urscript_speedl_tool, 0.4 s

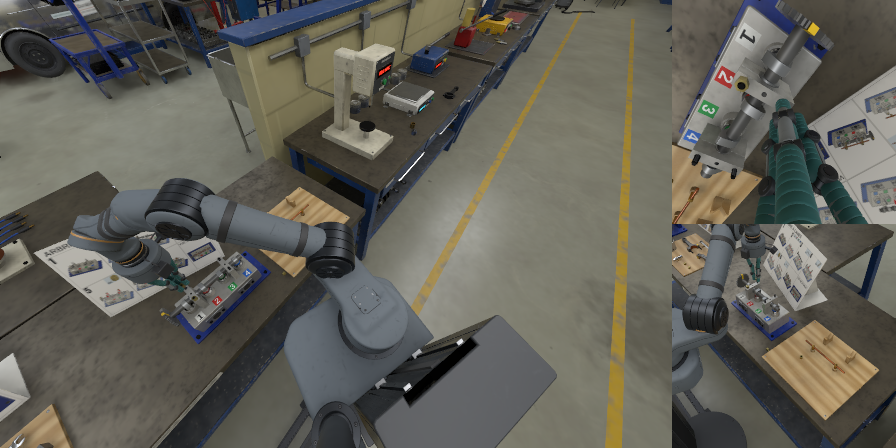R -489 685 253, 0 100 0, -77 0 -64, 12. Base. Camera 849, 0 81 58, 100 0 0

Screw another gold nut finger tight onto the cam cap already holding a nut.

speedl(in_tool([0.001, 0.000, 0.027, 0.00, 0.00, 0.00]), a=5)
rq_move(255)
set_base([0.000, 0.000, 0.000])
